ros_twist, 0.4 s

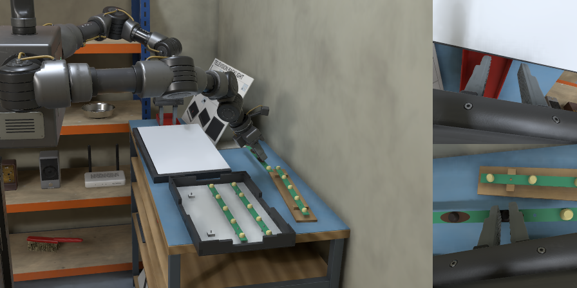R 744 24 906, 55 12 -82, 21 -98 0, 13. L 493 480 888, -1 7 -100, -99 -10 0, 40. Camera 263 -1584 1519, 19 93 -33, 98 -19 3

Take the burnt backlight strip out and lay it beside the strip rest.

right_twist: {linear: {x: 0.003, y: 0.005, z: -0.084}, angular: {x: 0.00, y: -0.02, z: 0.01}}
right_gripper: {position: 0.000}
left_twist: {linear: {x: 0.000, y: 0.000, z: 0.000}, angular: {x: 0.00, y: 0.00, z: 0.00}}
left_gripper: {position: 0.040}
